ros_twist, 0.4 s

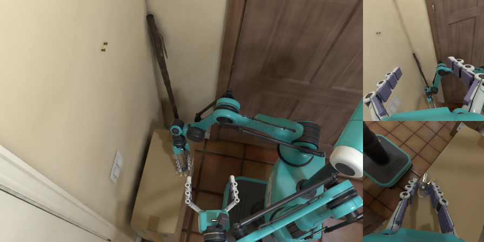R 542 -72 759, -24 54 -81, 90 44 3, 34. L 402 172 1570, 23 -97 -7, -97 -23 -5, 116. Camera 411 464 2655, 10 -39 -92, -98 -20 -2

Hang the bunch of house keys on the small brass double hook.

right_twist: {linear: {x: 0.000, y: 0.000, z: 0.000}, angular: {x: 0.00, y: 0.00, z: 0.00}}
right_gripper: {position: 0.000}
left_twist: {linear: {x: 0.000, y: 0.000, z: 0.000}, angular: {x: 0.00, y: 0.00, z: 0.00}}
left_gripper: {position: 0.116}
